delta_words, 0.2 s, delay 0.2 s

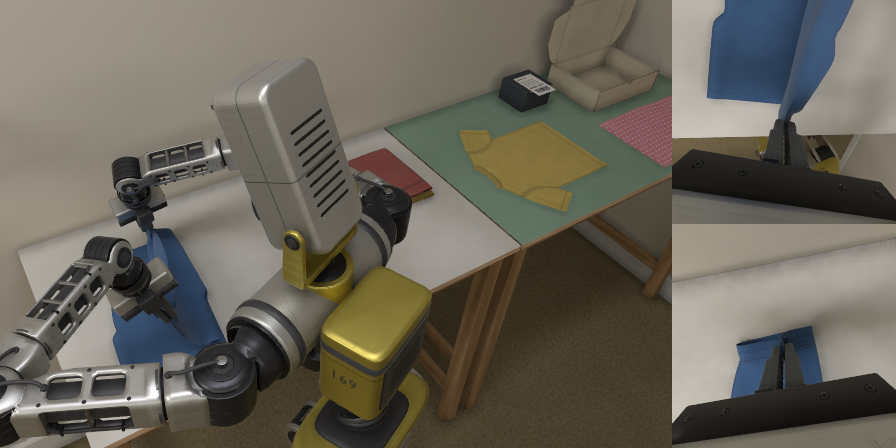R -401 1015 1093, -5 95 31, 84 -13 53, 5. L -283 956 782, 30 93 19, 79 -36 50, 4. Base. Camera 1100, 3 67 74, 100 -4 0

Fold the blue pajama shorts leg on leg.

R left 17 down 21 near 11 tipaway 5 ccw 1 tipright 2 close 5 L left 36 down 42 near 23 tipaway 7 tipright 10 close 4 B500500500
